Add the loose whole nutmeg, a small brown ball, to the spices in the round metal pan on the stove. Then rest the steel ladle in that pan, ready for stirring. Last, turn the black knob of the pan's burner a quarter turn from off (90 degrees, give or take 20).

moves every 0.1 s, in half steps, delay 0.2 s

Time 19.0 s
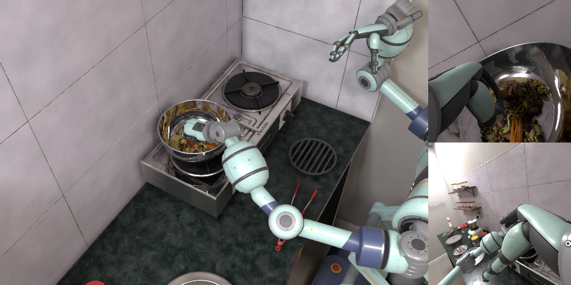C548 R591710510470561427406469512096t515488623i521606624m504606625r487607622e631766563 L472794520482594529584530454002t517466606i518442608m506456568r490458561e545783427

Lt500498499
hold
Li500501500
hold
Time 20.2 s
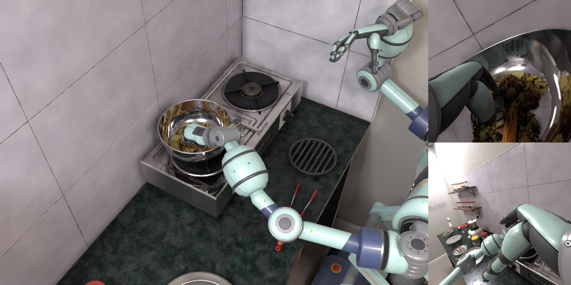C548 R591709510470561427406469512096t515488623i521606624m504606625r487607622e631766563 L472798521482594529584530454000t518463605i519446607m506456568r490458561e544786427

Lt500499500i500501500
hold
hold
Li500501500
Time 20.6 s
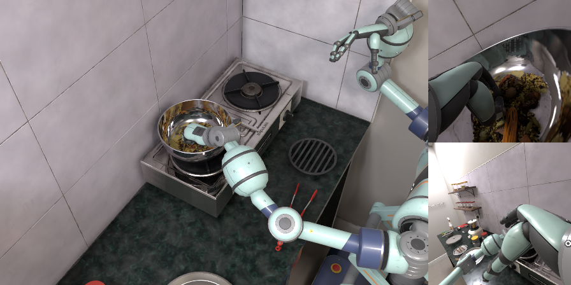C548 R591709510470561427406469512096t515488623i521606624m504606625r487607622e631766563 L472798521482594529584530454000t518462605i519446606m506456568r490458561e544786427

hold
hold
hold
hold
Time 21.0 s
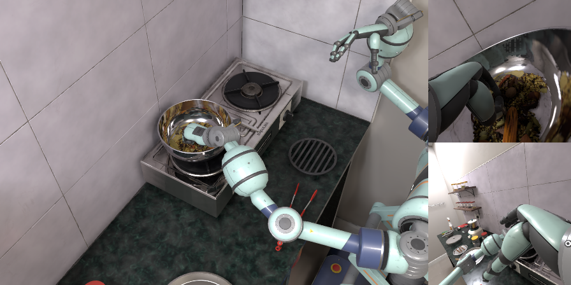C548 R591709510470561427406469512096t515488623i521606624m504606625r487607622e631766563 L472798521482594529584530454000t518462605i519447606m506456568r490458561e544786427

hold
hold
hold
hold
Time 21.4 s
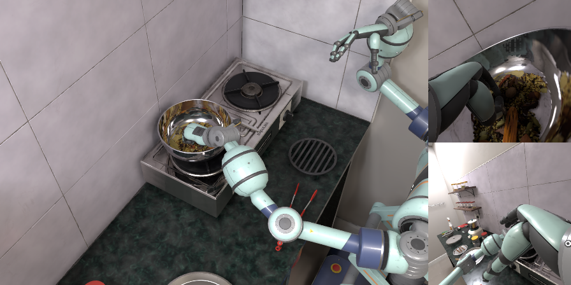C548 R591709510470561427406469512096t515488623i521606624m504606625r487607622e631766563 L472798521482594529584530454000t518462605i519447606m506456568r490458561e544786427

hold
hold
hold
hold
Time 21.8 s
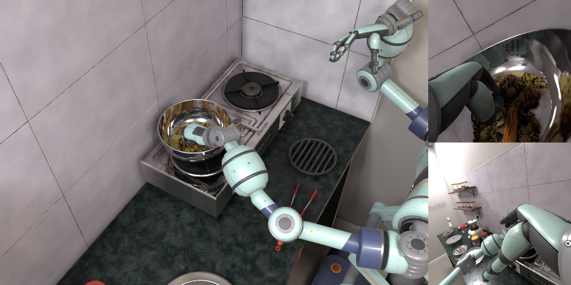C548 R591709510470561427406469512096t515488623i521606624m504606625r487607622e631766563 L472798521482594529584530454000t518462605i519447606m506456568r490458561e544786427

hold
hold
hold
hold
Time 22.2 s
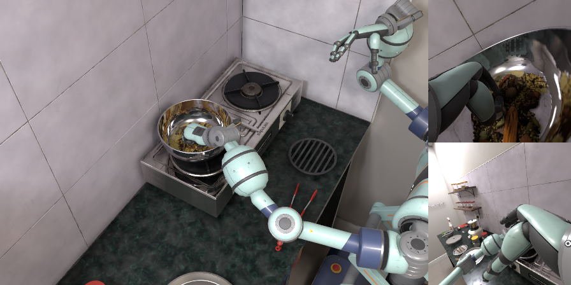C548 R591709510470561427406469512096t515488623i521606624m504606625r487607622e631766563 L472798521482594529584530454000t518462605i519447606m506456568r490458561e544786427

hold
hold
hold
hold
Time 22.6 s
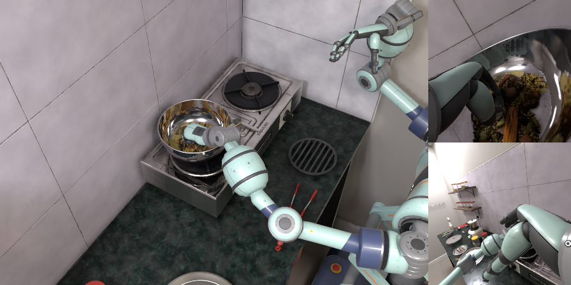C548 R591709510470561427406469512096t515488623i521606624m504606625r487607622e631766563 L472798521482594529584530454000t518462605i519447606m506456568r490459561e544786427

hold
hold
hold
hold
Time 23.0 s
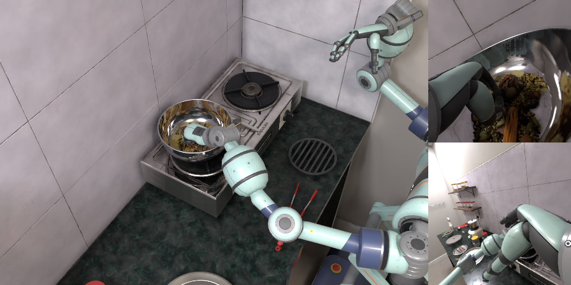C548 R591709510470561427406469512096t515488623i521606624m504606625r487607622e631766563 L472798521482594529584530454000t518462605i519447606m506456568r490458561e544786427

hold
hold
hold
hold
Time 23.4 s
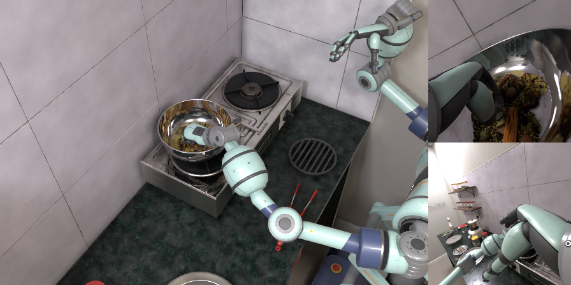C548 R591709510470561427406469512096t515488623i521606624m504606625r487607622e631766563 L472798521482594529584530454000t518462605i519447606m506456568r490458561e544786427

hold
hold
hold
hold
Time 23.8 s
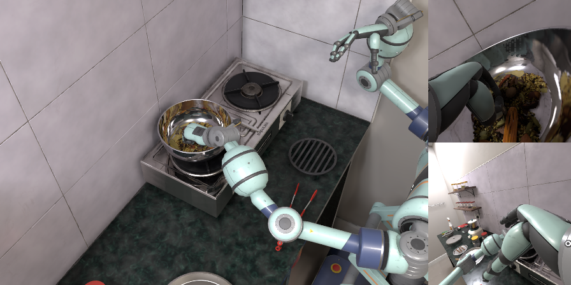C548 R591709510470561427406469512096t515488623i521606624m504606625r487607622e631766563 L472798521482594529584530454000t518462605i519447606m506456568r490458561e544786427

hold
hold
hold
hold
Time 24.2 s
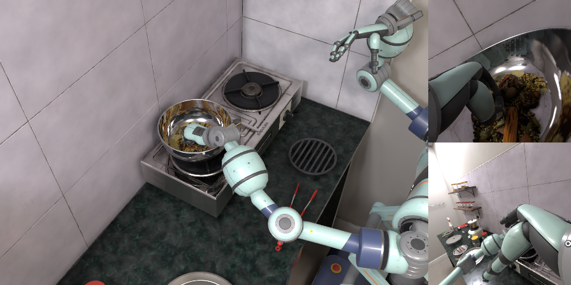C548 R591709510470561427406469512096t515488623i521606624m504606625r487607622e631766563 L472798521482594529584530454000t518462605i519447606m506456568r490458561e544786427

hold
hold
hold
hold
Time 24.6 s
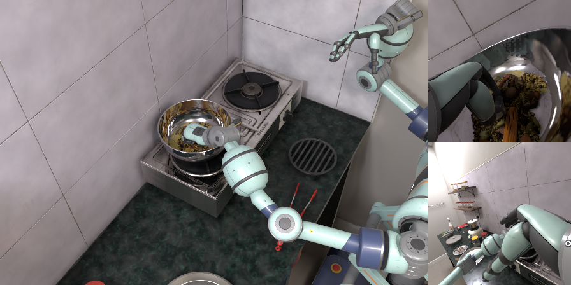C548 R591709510470561427406469512096t515488623i521606624m504606625r487607622e631766563 L472798521482594529584530454000t518462605i519447606m506456568r490458561e544786427

hold
hold
hold
hold
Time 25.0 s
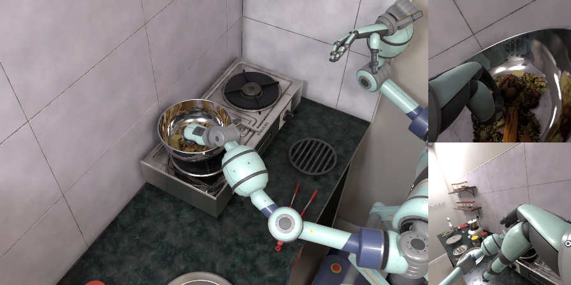C548 R591709510470561427406469512096t515488623i521606624m504606625r487607622e631766563 L472798521482594529584530454000t518462605i519447606m506456568r490459561e544786427

hold
hold
hold
hold
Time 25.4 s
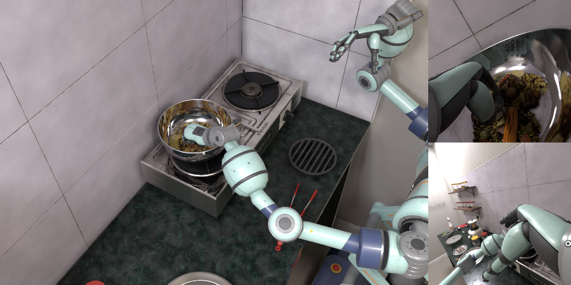C548 R591709510470561427406469512096t515488623i521606624m504606625r487607622e631766563 L472798521482594529584530454000t518462605i519447606m506456568r490459561e544786427

Rm500497500
Ri498500500m500480498r500487501
Ri496500500m500453483r500460494
Ri495500500m502444459r502439468
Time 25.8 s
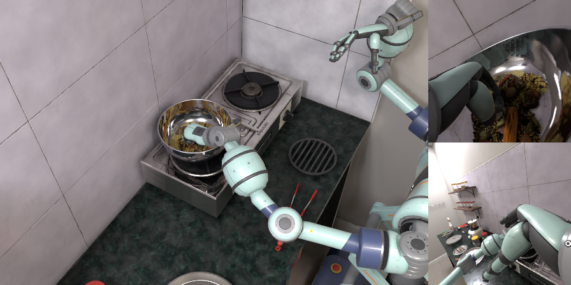C548 R591709510470561427406469512096t515488623i521606624m504604625r487606622e631766563 L472798521482594529584530454000t518462605i519447606m506456568r490458561e544786427

Rm502460454r503449451
Ri498500500m502484467r503475452
hold
Rm500500496r500500491
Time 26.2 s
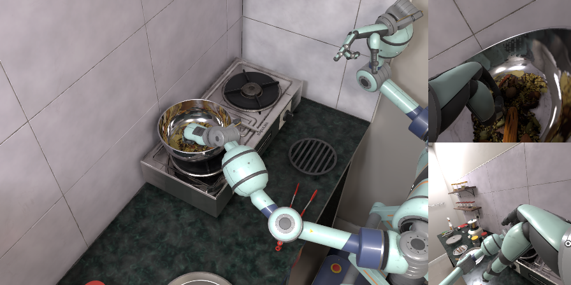C548 R591709510470561427406469512072t515488623i516604624m506545582r490541583e631766563 L472798521482594529584530454000t518462605i519447606m506456568r490458561e544786427

Rr500500498
Rm500500499
hold
R496504499504498501500t500503501i500497501 L505490497i500500501
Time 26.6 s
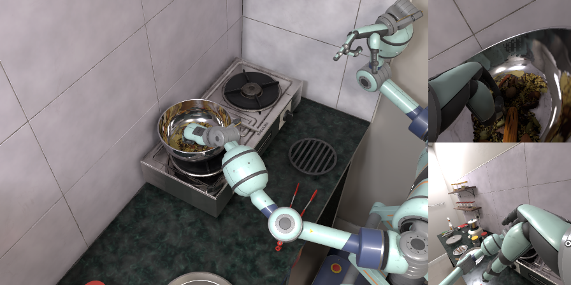C548 R591709510470561427406469512072t515488623i516605624m506544575r490540567e631766563 L472798521482594529584530454000t518462605i519447606m506456568r490458561e544786427

R485514506512494504500t500506502i500494502 L507470495t499504501i499494501m500500502r500501502
R470524512519492507500t500509501i500491501 L509444493t499510501i498488501m500501504r500501504
R461534517527488510500t500511501i500490501 L512420489t499511502i498487501m500501504r500501505e513458538
R457538518531486510500t500511500i500490500 L512404486m500501503e517448539
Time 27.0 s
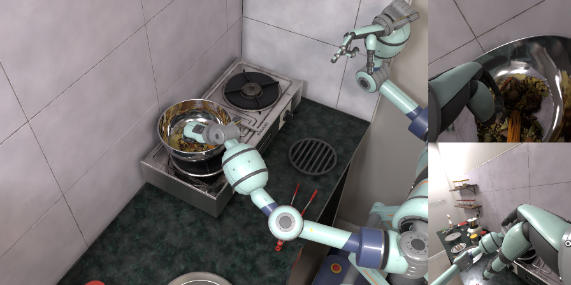C548 R588712511471565430406466507066t515491624i516601625m506544574r490540566e631767563 L472794521482594529584530454000t517464606i519444607m506456569r490459562e545785427

R453540518531486508500t499510500i499490500 L512396484t500504500m500500502e523438540
R451542517531486508500t499510500i499489500 L514400470m500499502
R453542518533486511500t500510500i500489500 L516414444498498502500t500504499i500496499
R453540518533486511500t500510500i500490500 L513440419497496504500t499507500i499493499
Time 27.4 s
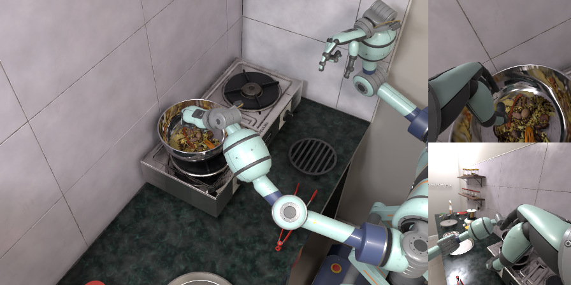C548 R578721516473578444409461489046t515505625i515588626m506544574r490540566e629770563 L474773518482594529583530454013t517473607i517433608m506457573r490460566e546774430

R451540515531486510500t500509500i500490500 L512472401497494504500t498510501i499490500
R451542515531486510500t500509500i500495500 L511498392497492504500t498511505i498489505
R453544518533486511500t500508500i500494500 L511510390497492504500t499511510i499492508
R455542520533486511500t501505499i501490499r500500499 L511512392496492501500t500511513i499489513
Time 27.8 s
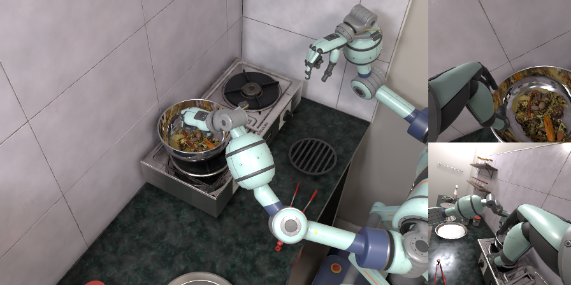C548 R567731521472588461414459469028t515517625i515575626m506543574r490540566e628773562 L476763499478594526584532457026t516482607i516425608m506456574r490460566e544770417

R455542520533486509500t500500499i500498500 L513514391496492501500t500510513i500490513e498534429
R455542518531486508500t500501500i499499500 L513512391498492502500t501510508i500490509
R453542516531486510500i499502500 L511514390496492501500t502508504i500494504
R453544518533486511500 L511512390495494503500t500504501i500496501
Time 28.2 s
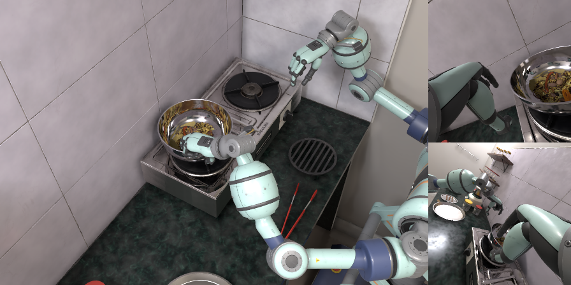C548 R556741527470593480421464450019t515522624i516569626m506543574r490540566e626775561 L477766476474594523586534462048t515496622i515410624m506456574r490460566e542776396

R455544518533486511500t500501500 L513512393495494503500t499502500i500498500
R455542518531486510500 L511510390496492501500
R455544518531486510500 L511510390498492502500
R455546520533486511500 L511512392497492504500t500501500
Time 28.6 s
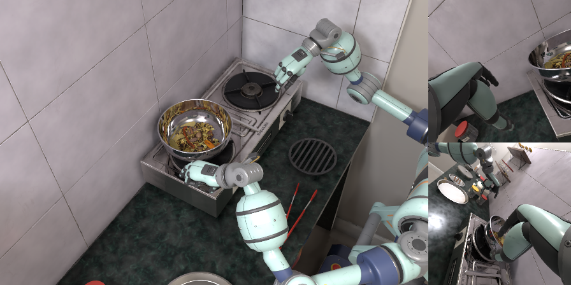C548 R544751532464593499430472434019t515523625i515570625m506544574r490540566e624777559 L479769452470594518587535466056t515501625i515405626m506456574r490460566e546781375

R457546518533486511500 L513512393497494504500
R459546519531486510500 L513512393496494501500
R461546517531486510500 L510510396495492503500
R457554520527488510500 L509508404497492504500
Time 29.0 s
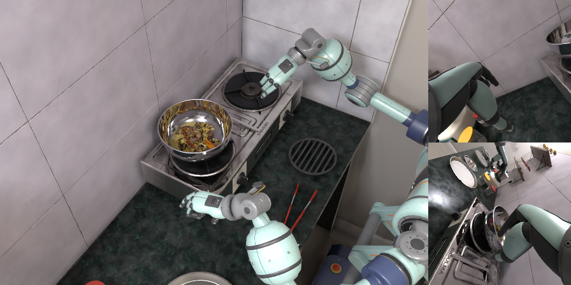C548 R533762537456588517440486421018t515523625i515570625m506544574r490540566e622779558 L481772428467593515588536470057t515502624i515404626m506456574r490460566e555784356

R450566523517494506500 L509508420498494502500
R448574527508498501500 L508506443
R449580529 L506502475
R454580526
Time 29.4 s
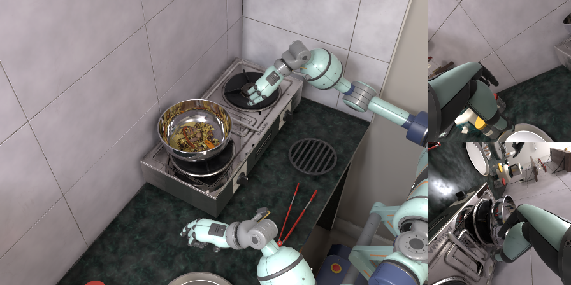C548 R522775543450582528446496416018t515523625i515570625m506544574r490540566e621784556 L482774408464593511589538474057t515503624i515404626m506456574r490460566e566784342

R458576524500500502500 L502498500
R467562520
R478546513
R487528506
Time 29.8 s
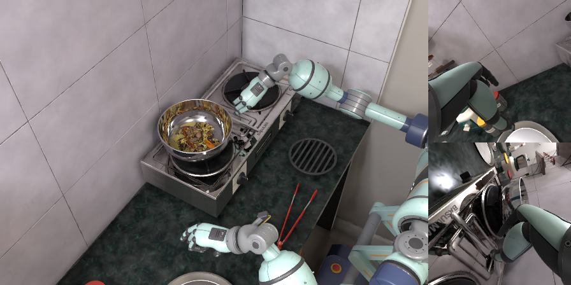C548 R511792549450582528447497415018t515523625i515570625m506544574r490540566e618789553 L482775407464593511589537473057t515503624i515404626m506456574r490460566e568784340

R498512502
hold
R506496497
hold
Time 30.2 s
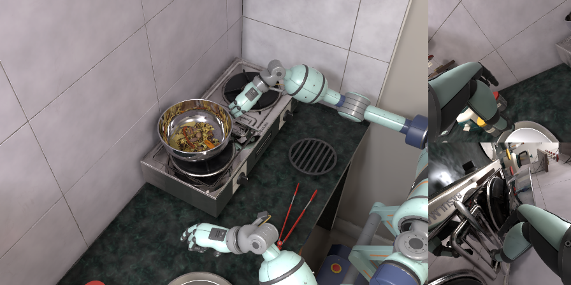C548 R508798551450582528447497415018t515523625i515570625m506544574r490540566e617791551 L482775407464593511589537474057t515503624i515404626m506456574r490460566e568784340

hold
hold
R507496495
R507494495
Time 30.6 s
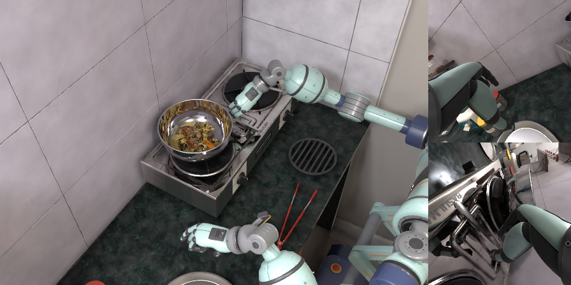C548 R508797551450582528447497416018t515523625i515570625m506544574r490540566e617791551 L482775407464593511589537474057t515503624i515404626m506456574r490460566e568784340

hold
hold
hold
hold
